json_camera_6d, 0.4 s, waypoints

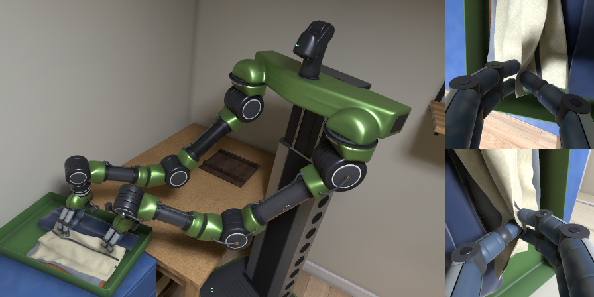R -540 285 1033, -37 93 -1, -21 -9 -97, 0, tips 0 -5 146, 12 6 147, -12 6 148. L -369 319 986, -53 80 28, 29 -14 95, 0, tips 0 8 147, 12 -8 148, -12 -7 148. Base. Camera 939, 13 -84 -52
{"right": {"position": [-0.540, 0.285, 1.033], "rotation": [0.904, 0.360, -0.233, -0.214, -0.093, -0.972], "gripper": 0.000, "thumb": [0.000, -0.005, 0.146], "index": [0.012, 0.006, 0.147], "middle": [-0.012, 0.006, 0.148]}, "left": {"position": [-0.369, 0.319, 0.986], "rotation": [-0.798, -0.581, 0.160, 0.289, -0.137, 0.947], "gripper": 0.000, "thumb": [0.000, 0.008, 0.147], "index": [0.012, -0.008, 0.148], "middle": [-0.012, -0.007, 0.148]}, "base": [0.000, 0.000, 0.000]}

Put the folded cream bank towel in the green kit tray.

{"right": {"position": [-0.540, 0.275, 1.020], "rotation": [0.904, 0.359, -0.233, -0.214, -0.093, -0.972], "gripper": 0.000, "thumb": [0.000, 0.021, 0.131], "index": [0.012, -0.013, 0.137], "middle": [-0.012, -0.017, 0.136]}, "left": {"position": [-0.370, 0.321, 0.982], "rotation": [-0.802, -0.572, 0.174, 0.286, -0.110, 0.952], "gripper": 0.000, "thumb": [0.000, -0.019, 0.131], "index": [0.012, 0.015, 0.136], "middle": [-0.012, 0.016, 0.136]}, "base": [0.000, 0.000, 0.000]}
